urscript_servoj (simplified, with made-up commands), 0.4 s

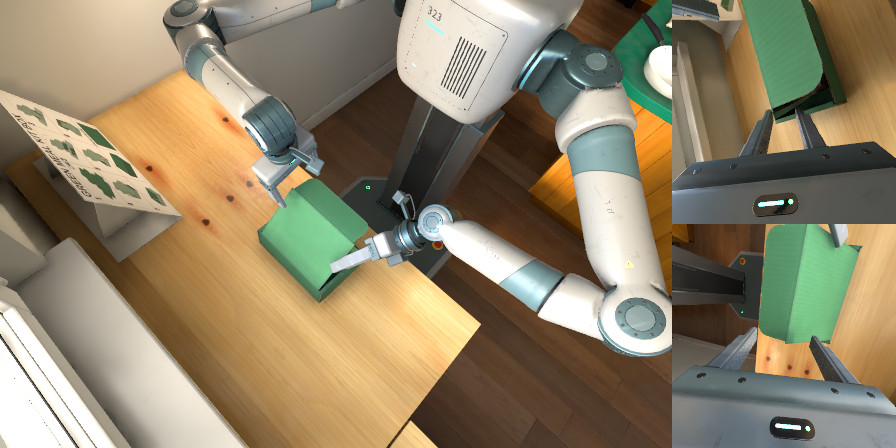R joints 78 28 -78 111 96 -100 -6, 481 -84 209, -24 2 -97, 97 -1 -24, 99. L joints 80 47 -115 136 19 -53 5, 518 102 122, 51 -44 -74, -76 17 -63, 42. Torso joints 775. Base. Camera 832 271 983, -39 -26 -88, -68 73 9
right: servoj([1.3537, 0.4956, -1.3636, 1.9448, 1.6683, -1.7432, -0.1013])
right: rq_move(58)
left: servoj([1.4046, 0.8268, -2.0068, 2.3714, 0.3244, -0.9334, 0.0919])
left: rq_move(171)
set_torso([0.775])
set_base([0.000, 0.000, 0.0000])

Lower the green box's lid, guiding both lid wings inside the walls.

right: servoj([1.3762, 0.4682, -1.3953, 1.9003, 1.7074, -1.7373, -0.0954])
left: servoj([1.4062, 0.8254, -2.0093, 2.3671, 0.3319, -0.9347, 0.0891])
left: rq_move(172)
set_base([0.000, 0.000, 0.0003])
